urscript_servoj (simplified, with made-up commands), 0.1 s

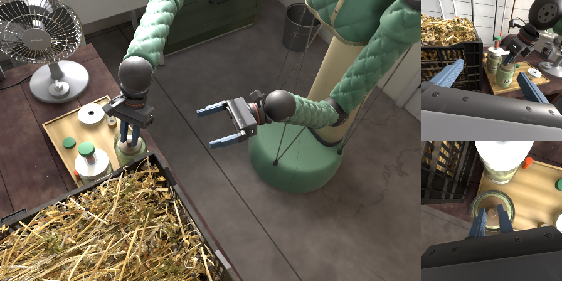R joints 69 9 -72 70 -122 75 19, 950 161 932, 29 24 -93, 63 -78 0, 24. L joints 6 -3 9 127 21 -53 152, 759 270 1021, 98 -14 -13, -16 -98 -14, 110. Torso joints 729. Base. Camera 1039 751 1771, -30 -48 -82, -89 44 6
right: servoj([1.2090, 0.1503, -1.2604, 1.2235, -2.1232, 1.3003, 0.3238])
right: rq_move(200)
left: servoj([0.0992, -0.0582, 0.1597, 2.2240, 0.3633, -0.9219, 2.6585])
left: rq_move(0)
set_torso([0.729])
set_base([0.000, 0.000, 0.0000])

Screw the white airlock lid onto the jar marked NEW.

right: servoj([1.2351, 0.1635, -1.2509, 1.2403, -2.0913, 1.3381, 0.2990])
right: rq_move(202)
set_base([0.000, 0.000, 0.0001])
